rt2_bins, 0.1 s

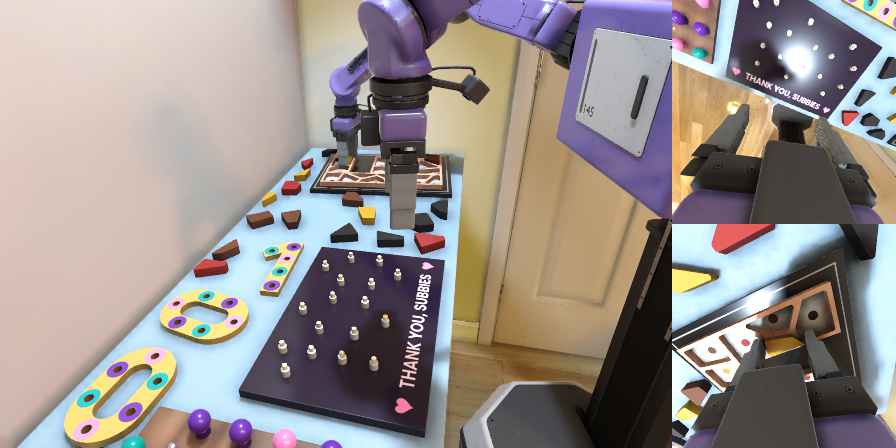R 549 -519 41, 0 0 -100, -37 -93 0, 59. L 461 167 233, 0 0 -100, 0 -100 0, 94. Base. Camera 505 656 473, 7 -87 -49, -100 -5 -6

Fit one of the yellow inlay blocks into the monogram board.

0 128 128 128 128 128 128 95 128 128 128 128 128 128 0 128 128 128
